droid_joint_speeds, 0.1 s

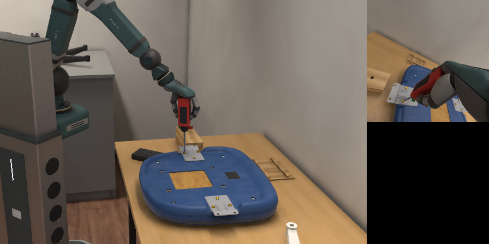R joints 66 8 128 4 5, 271 -430 221, 7 -2 -100, 34 -94 4, 36, tips 16 20 124, 21 70 125, 4 71 125. Torso joints 560. Base. Camera -1139 -1267 787, 81 48 -34, 52 -85 3

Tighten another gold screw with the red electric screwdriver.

[0.02, 0.01, -0.03, 0.05, 0.02, 0.79, 0.000, 0.000, 0.000, 0.000, 0.000, 0.000, 0.000, 0.000, 0.000, 0.000, 0.000, 0.000, 0.00]
